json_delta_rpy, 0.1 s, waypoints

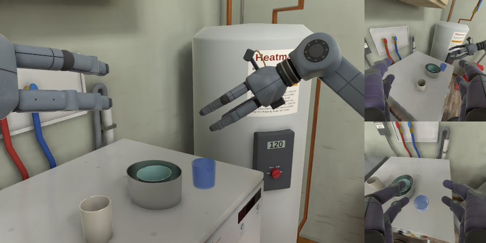R 544 -331 189, 81 20 -55, 21 -98 -4, 85, tips 22 -54 176, 22 51 176, -22 51 176, -22 -51 176. L 566 122 325, 46 -83 -30, -86 -51 9, 151, tips 22 88 176, 22 -88 176, -22 -88 176, -22 88 176. Camera 180 341 405, 55 -78 -29, -82 -57 -3

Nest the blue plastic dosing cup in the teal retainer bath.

{"right": {"position": {"x": 13.9, "y": 18.3, "z": -37.4}, "rotation": {"roll": -2.5, "pitch": 5.6, "yaw": 0.9}, "grip": 0.39, "thumb": {"thumb_x": 0.0, "thumb_y": 13.0, "thumb_z": -1.0}, "index": {"index_x": 0.0, "index_y": -24.0, "index_z": -3.0}, "middle": {"middle_x": 0.0, "middle_y": -24.0, "middle_z": -3.0}, "ring": {"ring_x": 0.0, "ring_y": 24.0, "ring_z": -3.0}}, "left": {"position": {"x": -0.1, "y": 0.1, "z": 0.2}, "rotation": {"roll": 0.0, "pitch": 0.0, "yaw": -0.1}}}
